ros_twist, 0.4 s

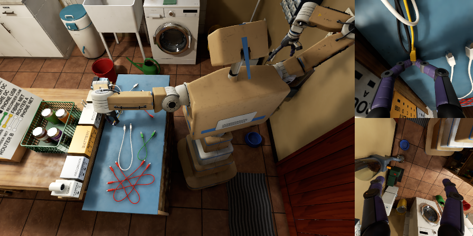R 227 -438 266, 0 0 -100, 0 100 0, 126, tips 0 -74 146, 0 74 147. L 186 650 17, -17 12 -98, -60 -80 1, 4, tips 0 10 146, 0 -10 147. Base. Camera -453 344 1077, 47 -9 -88, -24 -97 -3

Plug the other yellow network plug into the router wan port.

right_twist: {linear: {x: 0.000, y: 0.000, z: 0.000}, angular: {x: 0.00, y: 0.00, z: 0.00}}
right_gripper: {position: 0.126}
right_thumb: {thumb_x: 0.000, thumb_y: 0.000, thumb_z: 0.000}
right_index: {index_x: 0.000, index_y: 0.000, index_z: 0.000}
left_twist: {linear: {x: -0.052, y: 0.022, z: -0.001}, angular: {x: 0.00, y: -0.01, z: -0.25}}
left_gripper: {position: 0.000}
left_thumb: {thumb_x: 0.000, thumb_y: 0.015, thumb_z: 0.005}
left_index: {index_x: 0.000, index_y: -0.022, index_z: 0.007}
cmd_vel: {linear: {x: 0.000, y: 0.000}, angular: {z: 0.000}}
